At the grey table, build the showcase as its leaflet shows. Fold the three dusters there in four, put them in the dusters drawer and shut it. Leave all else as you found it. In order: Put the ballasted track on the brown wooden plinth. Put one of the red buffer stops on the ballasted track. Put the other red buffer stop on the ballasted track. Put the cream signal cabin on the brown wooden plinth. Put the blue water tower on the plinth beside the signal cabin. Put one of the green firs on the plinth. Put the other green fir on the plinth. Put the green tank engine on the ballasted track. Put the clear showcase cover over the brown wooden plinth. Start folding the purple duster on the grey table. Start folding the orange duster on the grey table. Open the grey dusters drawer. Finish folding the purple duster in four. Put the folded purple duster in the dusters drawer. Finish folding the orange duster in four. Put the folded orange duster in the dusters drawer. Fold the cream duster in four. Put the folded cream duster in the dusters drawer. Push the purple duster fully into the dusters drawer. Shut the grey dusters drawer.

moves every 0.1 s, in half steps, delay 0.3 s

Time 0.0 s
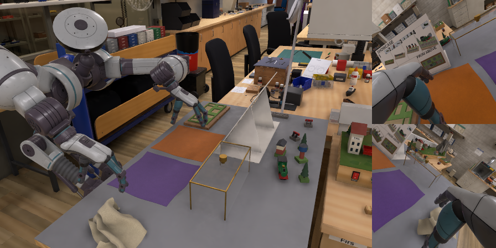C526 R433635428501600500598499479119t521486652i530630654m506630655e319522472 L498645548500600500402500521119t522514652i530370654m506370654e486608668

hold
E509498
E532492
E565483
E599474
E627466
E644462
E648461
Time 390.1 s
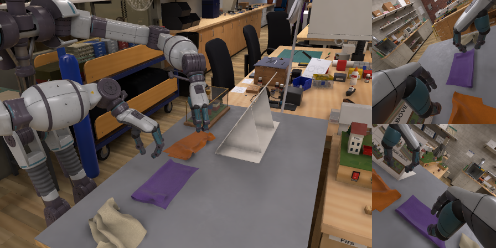C526 R461635467508600497593492465029t521533653i530583654m506583654e345572401 L508631511500600500478500597041t521473653i530411655m506411654e460565640

R440510440498508492500e415490476 L491498444500532500500
R443510441498508492500e420490481 L491498449500530500500
R447508445497508493500e426488484 L491498453500528500500
R458506458497506495500 L494498461500524500500
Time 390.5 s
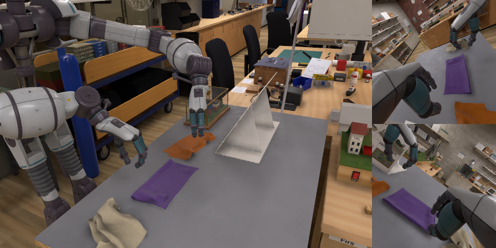C526 R447637453515599494590484460029t521533653i530583654m506583654e328570395 L506631498500600500504500600041t521473653i530411655m506411654e463567627

R470504470498504496500 L495498471500518500500
R483504484499502498500 L498502486
hold
hold
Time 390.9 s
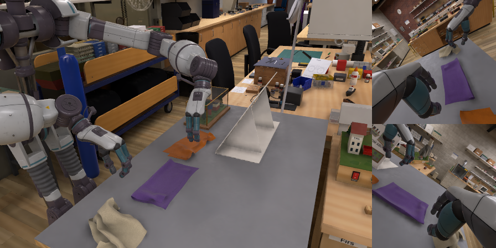C526 R439638445519598491588480457029t521533653i530583654m506583654e315568393 L504631490500600500520500598041t521473653i530411655m506411654e465568616

L501498502500500500500
L500500500 B499500500
B491503500
B477508500
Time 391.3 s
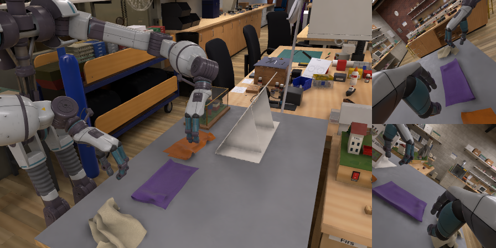C526 R439638445519598491588479457029t521533653i530583654m506583654e314568393 L504631490500600500520500598041t521473653i530411655m506411654e465568615

B462513500
B451517500
B448518500
B452516500
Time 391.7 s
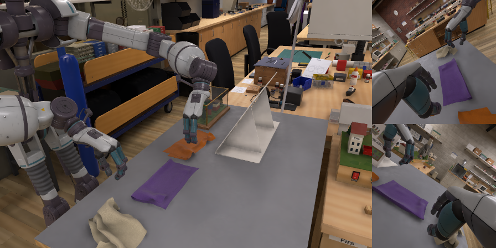C526 R432639451518598492588480456029t521533653i530583654m506583654e308568399 L497632497499600500520500598041t521473653i530411655m506411654e459568621

B464512500
R509508491 B481507500
hold
hold
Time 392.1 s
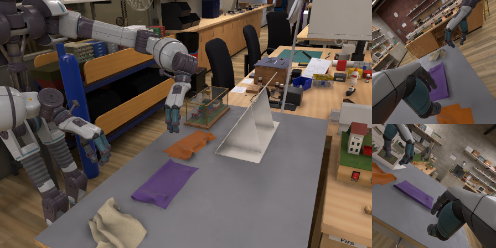C526 R417637466519598491588479457029t521533653i530583654m506583654e293568413 L482629512500600499520501598042t521473653i530411655m506411654e444568636

hold
hold
hold
hold
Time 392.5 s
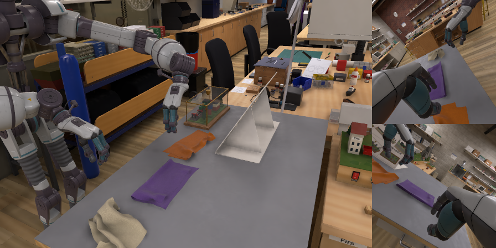C526 R418639465518598491588480456029t521533653i530583654m506583654e292568414 L484631511499600500520500598042t521473653i530411655m506411654e443568636

hold
hold
hold
hold
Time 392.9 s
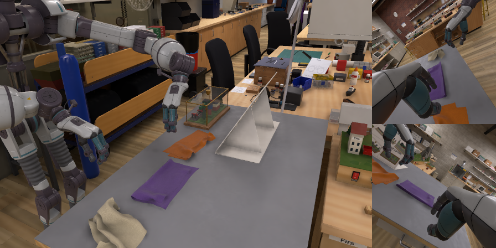C526 R417638466519598491588479456029t521533653i530583654m506583654e292568414 L483631511500600500520500598042t521473653i530411655m506411654e443568636

R489506505497500495500 L498498501
R477514509495500489500
R465524515492500484500
R458526518490500478500
